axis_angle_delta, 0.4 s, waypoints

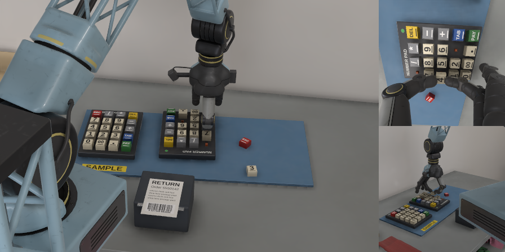R 729 -41 60, 1 1 -100, 92 39 1, 15, tips 0 -22 159, 30 95 176, 0 16 160, -30 97 175. Camera -520 -524 998, 75 32 -58, 41 -91 3

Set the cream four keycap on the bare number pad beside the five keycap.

position: 0.1 0.1 -1.0; gripper: 0.0; thumb: 0.0 0.8 -0.4; index: 0.0 -0.1 0.0; middle: 0.0 -1.4 -0.8; ring: 0.0 -0.1 0.0
